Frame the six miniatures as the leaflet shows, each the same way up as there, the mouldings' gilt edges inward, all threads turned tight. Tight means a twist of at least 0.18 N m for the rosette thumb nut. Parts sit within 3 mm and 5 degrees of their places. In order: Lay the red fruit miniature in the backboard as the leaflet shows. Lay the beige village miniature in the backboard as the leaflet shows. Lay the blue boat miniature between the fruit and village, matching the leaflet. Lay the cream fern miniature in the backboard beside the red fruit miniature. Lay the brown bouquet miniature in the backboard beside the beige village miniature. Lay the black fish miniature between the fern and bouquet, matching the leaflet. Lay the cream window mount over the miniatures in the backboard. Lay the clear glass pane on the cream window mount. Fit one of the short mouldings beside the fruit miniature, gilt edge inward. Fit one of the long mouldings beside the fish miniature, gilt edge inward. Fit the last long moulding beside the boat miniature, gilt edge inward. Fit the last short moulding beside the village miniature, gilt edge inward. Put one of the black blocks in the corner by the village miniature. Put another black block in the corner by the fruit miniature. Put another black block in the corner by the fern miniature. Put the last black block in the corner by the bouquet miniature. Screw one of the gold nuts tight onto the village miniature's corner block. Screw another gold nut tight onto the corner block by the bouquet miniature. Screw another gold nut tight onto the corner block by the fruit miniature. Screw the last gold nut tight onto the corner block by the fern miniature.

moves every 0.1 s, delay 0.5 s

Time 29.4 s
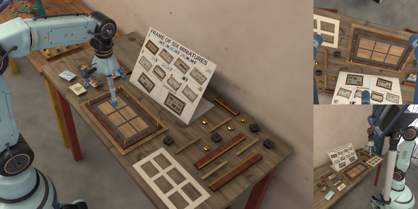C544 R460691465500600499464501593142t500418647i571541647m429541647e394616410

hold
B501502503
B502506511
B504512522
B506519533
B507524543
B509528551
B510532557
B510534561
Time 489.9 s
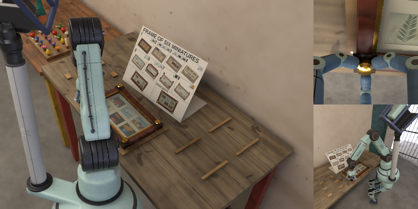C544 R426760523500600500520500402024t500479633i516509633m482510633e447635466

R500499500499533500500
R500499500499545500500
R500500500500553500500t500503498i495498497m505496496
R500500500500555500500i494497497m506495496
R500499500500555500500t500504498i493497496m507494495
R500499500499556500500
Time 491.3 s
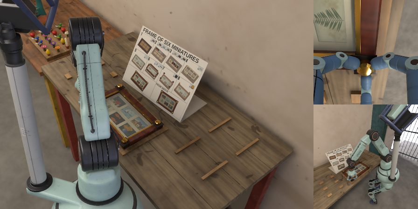C544 R426760523500600500400500494021t500481632i515508632m484510633e447635466

R502499499500555501500
R502499499500555501500
R501499499499554500500
R501500498499555500500
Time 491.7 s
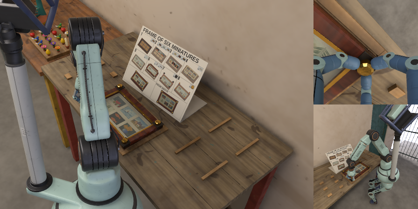C544 R426760523500600500428500569021t500481632i516509632m484510633e447635466

R501500498500555500500i491497495
R501499498500556500500
R501499498499555500500
R501500499499555500500
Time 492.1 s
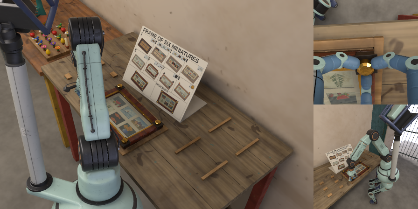C544 R426760523500600500503500600021t500481632i516509633m485510633e447635466

R501500499500555500500
R501499499500555500500
R500499499500556500500i492498496
R500499499500554500500
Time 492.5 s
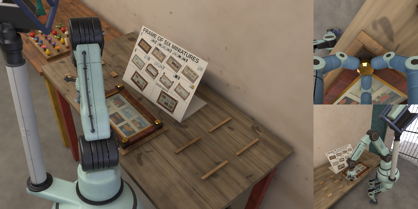C544 R426760523500600500576500565021t500481632i516508632m485510633e447635466

R500499499500550500500
R500499500499543500500
R500499500499530500500
R500499500500513500500
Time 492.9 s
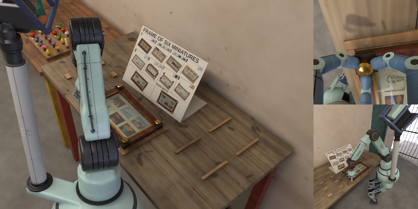C544 R426760523500600500599500487021t500480632i515508632m484509632e447635466

Rt500503498i494499497m506496496
Ri495499498m505496497
hold
hold
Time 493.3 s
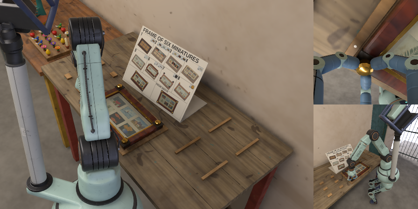C544 R426760523500600500564500423021t500480632i515508632m484509633e447635466

R500499500500487500500t500502499i496499498m504497497
R500499500500473500500t500501499i499500499m501499499
R500499500500460500500t500499500i501500500m499501500
R500498500500451500500t500497500i503501500m498502500
R500498499501447500500t500495500i504501500m497503500
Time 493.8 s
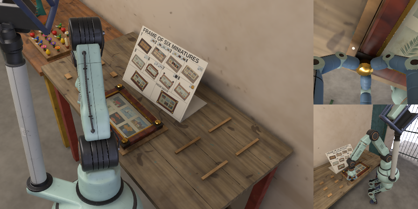C544 R426760523500600500555500416021t500480632i515509632m484509633e447635466

R500499499501445500500
R500500500500445500500t500499500i503502500
R500500501500445500500
R500500500500445500500i502501500m499500499
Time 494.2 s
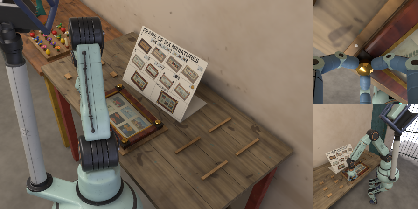C544 R426760523500600500581500442023t500479633i515510633m482509633e447635466

R500500500500446500500
R500500500500446500500
R500501500500445500500
R500500500500445500500
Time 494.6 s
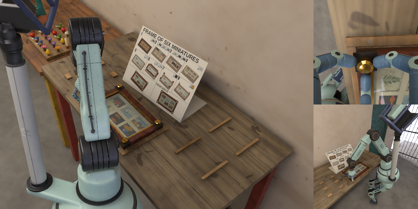C544 R426759523500600500598500519031t500475633i519511633m480512633e447635466

R500500500501445500500
R500500500501444500500
R500500500500446500500
R500500500500446500500
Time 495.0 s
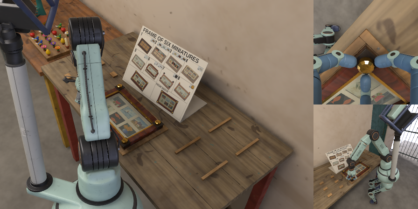C544 R426759523500600500552500586032t500476633i521512633m479512632e447635466

R500500500500444500500
R500500500500445500500
R500500500501445500500
R500500500501445500500
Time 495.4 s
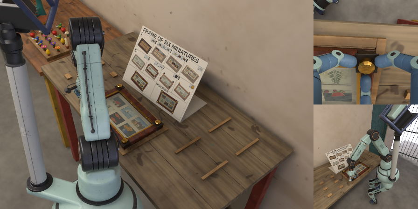C544 R426759523500600501471499596032t500476633i521512633m479512632e447635466

R500500500501446499500
R500500500501446499500
R500500500500445500500
R500500500500444500500
